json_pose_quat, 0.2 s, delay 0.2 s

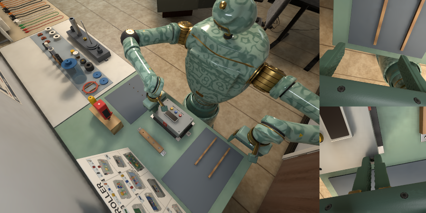R 484 -83 943, 0 0 -100, 100 0 0, 8. L 374 334 986, 0 0 -100, 0 -100 0, 90. Base. Camera 739 198 1616, -36 -35 -86, -70 72 0
{"right": {"position": [0.484, -0.083, 0.943], "rotation": [0.003, -0.707, -0.708, 0.000], "gripper": 0.008}, "left": {"position": [0.374, 0.334, 0.986], "rotation": [0.002, -1.000, -0.001, 0.000], "gripper": 0.090}, "base": [0.000, 0.000, 0.000]}

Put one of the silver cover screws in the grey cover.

{"right": {"position": [0.485, -0.084, 0.942], "rotation": [0.003, -0.710, -0.704, 0.001], "gripper": 0.020}, "left": {"position": [0.375, 0.334, 0.986]}}
